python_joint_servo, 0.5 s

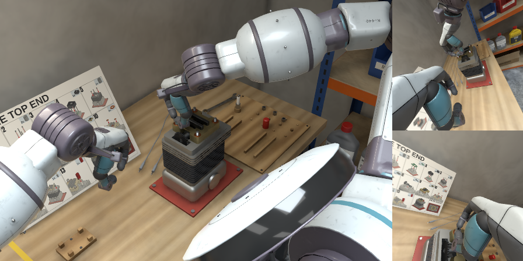R joints 10 127 37 126 82 -68 84, 663 -280 1048, 0 -1 -100, 94 -35 1, 1, tips 24 42 133, 27 71 135, 9 55 81. L joints 133 39 -76 119 91 -69 23, 617 -43 1047, 1 0 -100, -49 87 0, 12, tips 24 -35 134, 26 -81 136, 9 -54 93. Torso joints 288. Base. Camera -30 322 1786, 55 -53 -65, -70 -71 -1
right.servo_j([0.183, 2.223, 0.645, 2.196, 1.438, -1.186, 1.473])
right.gripper.move(0.001)
right.move_thumb(0.024, 0.042, 0.133)
right.move_index(0.027, 0.071, 0.135)
right.move_middle(0.009, 0.055, 0.081)
left.servo_j([2.327, 0.681, -1.320, 2.075, 1.581, -1.211, 0.395])
left.gripper.move(0.012)
left.move_thumb(0.024, -0.035, 0.134)
left.move_index(0.026, -0.081, 0.136)
left.move_middle(0.009, -0.054, 0.093)
torso.move(0.288)
base.move(0.000, 0.000, 0.000)

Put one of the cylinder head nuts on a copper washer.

right.servo_j([0.179, 2.222, 0.642, 2.199, 1.430, -1.183, 1.479])
right.gripper.move(0.002)
right.move_thumb(0.024, 0.041, 0.133)
right.move_index(0.027, 0.072, 0.135)
left.move_thumb(0.024, -0.034, 0.134)
